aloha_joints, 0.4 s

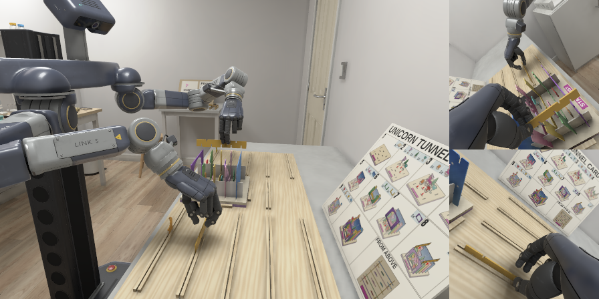R joints 73 83 -90 116 54 -64 50, 482 -267 855, 6 0 -100, 100 -1 6, 14, tips 15 32 124, 24 61 126, 6 61 125, -10 40 66, -22 39 60. L joints 34 88 -68 79 112 -82 -44, 495 62 963, 0 -6 -100, 0 100 -6, 0, tips 15 -40 124, 24 -52 125, 7 -52 125, -10 -43 56, -22 -42 51. Torso joints 454. Base. Camera 606 -808 1197, -13 95 -29, 99 14 1
[0.596, 1.532, -1.191, 1.379, 1.954, -1.428, -0.763, 0.00, 0.015, -0.040, 0.124, 0.024, -0.052, 0.125, 0.007, -0.052, 0.125, -0.010, -0.043, 0.056, -0.022, -0.042, 0.051, 1.272, 1.451, -1.572, 2.027, 0.945, -1.121, 0.868, 0.14, 0.015, 0.032, 0.124, 0.024, 0.061, 0.126, 0.006, 0.061, 0.125, -0.010, 0.040, 0.066, -0.022, 0.039, 0.060, 0.454, 0.000, 0.000, 0.000]

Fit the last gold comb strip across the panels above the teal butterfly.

[0.599, 1.531, -1.190, 1.381, 1.954, -1.429, -0.763, 0.01, 0.015, -0.051, 0.120, 0.022, -0.048, 0.123, 0.006, -0.044, 0.122, -0.010, -0.043, 0.055, -0.021, -0.041, 0.051, 1.271, 1.451, -1.571, 2.033, 0.943, -1.126, 0.874, 0.14, 0.015, 0.032, 0.124, 0.024, 0.061, 0.126, 0.006, 0.061, 0.125, -0.010, 0.040, 0.066, -0.022, 0.039, 0.060, 0.454, 0.000, 0.000, 0.000]
